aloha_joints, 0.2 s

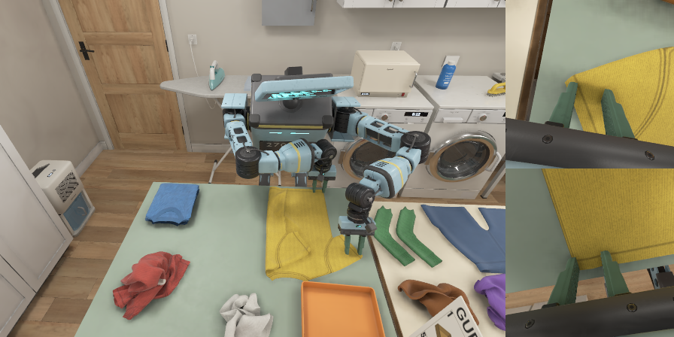R joints 120 -10 -90 102 88 -90 112, 308 137 15, 0 1 -100, 0 -100 -1, 30. L joints 132 40 -108 97 76 -66 61, 622 218 17, 38 1 -92, -1 -100 -1, 33. Torso joints 340. Base. Camera 1244 -86 869, -78 -5 -62, -6 100 -1
[2.297, 0.707, -1.877, 1.694, 1.330, -1.159, 1.056, 0.30, 2.093, -0.183, -1.575, 1.776, 1.535, -1.565, 1.961, 0.27, 0.340, 0.000, 0.000, 0.000]

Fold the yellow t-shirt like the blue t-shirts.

[2.276, 0.704, -1.869, 1.685, 1.320, -1.157, 1.054, 0.30, 2.084, -0.180, -1.586, 1.771, 1.527, -1.557, 1.953, 0.27, 0.343, 0.000, 0.000, 0.000]
